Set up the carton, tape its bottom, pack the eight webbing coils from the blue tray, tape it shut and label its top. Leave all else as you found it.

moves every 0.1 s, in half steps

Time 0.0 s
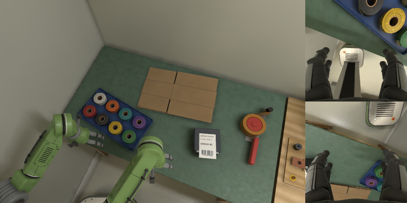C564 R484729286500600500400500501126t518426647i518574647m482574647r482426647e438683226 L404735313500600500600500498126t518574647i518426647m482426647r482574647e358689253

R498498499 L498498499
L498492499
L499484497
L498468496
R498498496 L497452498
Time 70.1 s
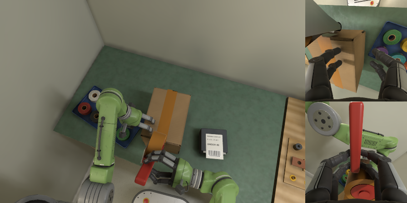C564 R481680278405500531524434572015t519484646i518516645m482514645r482482647e528690183 L472711324531595500409530530081t518549647i518452647m482452647r482548647e440679253

R493450492474500508500e502510504 L502502497503500506500t500517500i500481500m500482500r500518500e502506497
R498422508473500510500 L501486498504502505500t500515500i500481500m500481500r500519500
R506402529477500508500 L500466504t500517499i500482499m500482499r500518499
R516406556480500507500 L496466514506512494500t500511499
R524426578483500506500 L492480526511524485500
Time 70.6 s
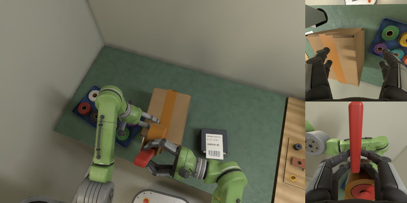C564 R482661284405501531527452584015t519484646i518516645m482514645r482483647e530691195 L472707325530595503410527534126t518572646i518427646m482427646r482573646e440677254

R533450600485500505500 L486496533517538478500t500502500i500499500m500499500r500501500
R540470615486500504500 L480506539523548472500
R545480618488502505500 L474512541525552468500
R552484615492502502500 L474512538526552467500
R566494598500498496500 L474512533528552468500
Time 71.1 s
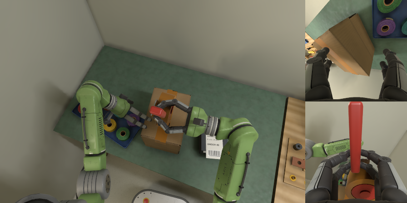C564 R494652316405501530527465590015t519484646i518516645m482514645r482483647e536688227 L467708337557582501446536576126t518574646i518426646m482426646r482574646e436682262

R584506578512494486500 L476512530529552466500
R602520559522490478500 L482518524529550466500
R615530545529488473500 L487526518527550465500
R620540536532488468500 L496534511527550465500
R617548533533488463500 L504542509530548464500
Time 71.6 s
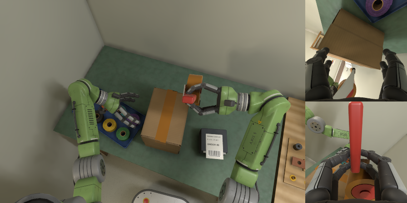C564 R522660330404517521508443582015t519484646i518516645m482514645r482483647e550679250 L464715342578561487498523597126t518574646i518426646m482426646r482574646e430684273

R612556525532488461500 L511550504530546464500
R606566517529488457500 L517554498528544468500
R598578506526488455500 L516546496524534475500
R593586498524490454500e528470511 L512532495516522484500
R585592489521490452500e521474500 L506514494509510492500
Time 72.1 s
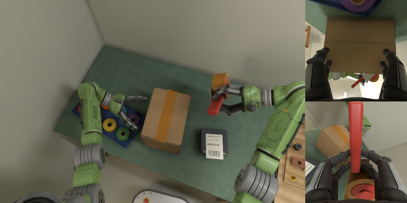C564 R549681334414547519476429566015t519484646i518516645m482514645r482483647e562670258 L468726343585545472531501595126t518574646i518426646m482426646r482574646e428686284

R579596479517490450500e511488493 L501502494
R575598469513488450500e504504489
R573600466511488449500e499510486 Le500504504
R571600465507488448500e495518485
R573598461503488446500e491524483
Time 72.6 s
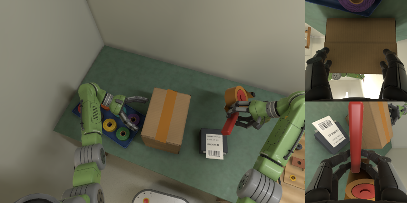C564 R567705328436575516444440557015t519484646i518516645m482514646r482483647e563670255 L468726342585545472531499595126t518574646i518426646m482426646r482574646e428687284

R575594458500486447500e491530483
R579590455499484446500 L499498497
R581588455496482447500
R581584455496480447500
R580582456494480450500
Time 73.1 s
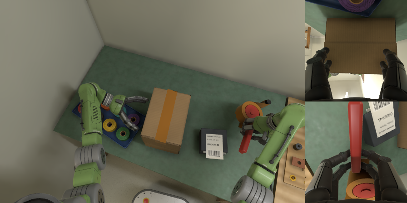C564 R590729317474596507416474548015t519485645i518516645m482515646r482484647e561681251 L468726342585545472531500595126t518574646i518426646m482426646r482574646e428687284

R577580459495480453500
R560576468496484463500
R536574477498490476500t499526486i500465481m500465480
R517560487499494486500
R504546493
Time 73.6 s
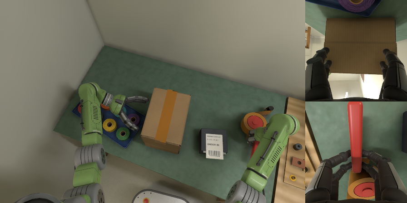C564 R604750311500600500407500538015t518485645i518516646m482516647r482485646e559691248 L468726342585545472531500595126t518574646i518426646m482426646r482574646e428687284

R498530496i500464480m500463478
R496516495
R496506495
hold
hold
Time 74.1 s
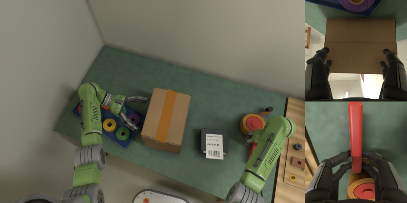C564 R604753310501600501407500538015t518485645i518516646m482516647r482485646e558692247 L468726342585545472531500595126t518574646i518426646m482426646r482574646e428687284

hold
R498498499t500522489i500468483m500467482r500533481
R498498499497500501500t500510496i500486495m500485494r500515494
R498496499t500499500i500500501m500500501r500500501
R499492497t500499500i500501500m500501500r500499500
R499482497t500499500i500501500m500501500r500499500
